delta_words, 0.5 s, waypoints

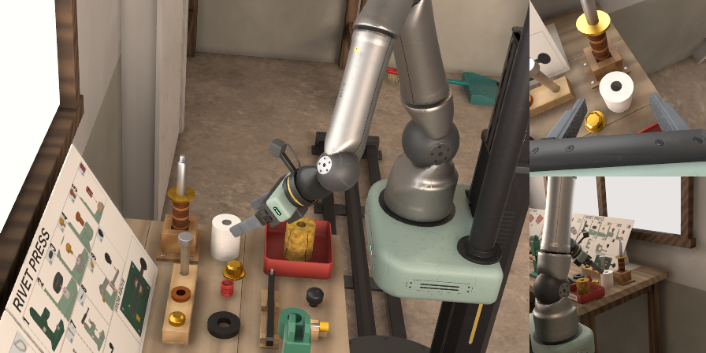R 46 965 1350, -65 70 28, 39 0 92, 85. Camera 1064, 4 54 84, 100 -8 0

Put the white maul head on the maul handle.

R left 9 down 10 away 3 tipaway 0 close 13
